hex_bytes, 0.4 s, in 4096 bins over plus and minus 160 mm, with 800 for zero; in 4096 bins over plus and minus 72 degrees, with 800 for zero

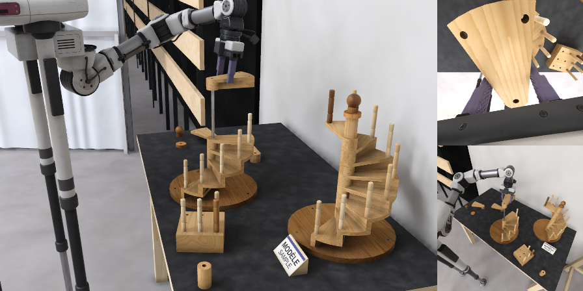R 19 346 1511, -14 99 -8, 47 0 -88, 60. Base. Camera 746, 0 36 93, 100 0 0

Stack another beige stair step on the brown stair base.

852802A1180D7F780B89C800800800
